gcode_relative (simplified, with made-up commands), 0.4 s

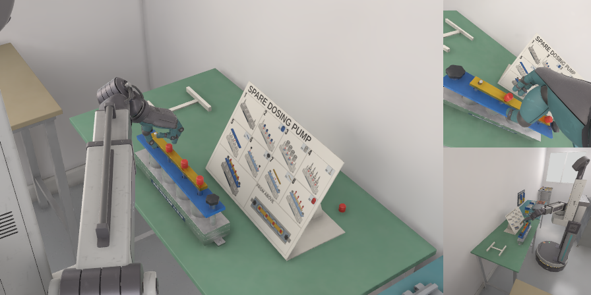R 399 542 188, 4 1 -100, 100 -4 4, 39, tips 15 21 122, 24 75 123, 6 74 123, -8 30 74, -17 31 65. Base. Camera -95 -692 1220, 37 69 -63, 87 -49 -1

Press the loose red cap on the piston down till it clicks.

G91 G1 X-13.7 Y-2.5 Z-4.1 A0.0 B1.8 C0.0 S42.0
M100 (middle) 1.0 0.9 -0.1
M100 (ring) 0.2 1.3 3.4
M100 (little) -0.5 1.4 2.0
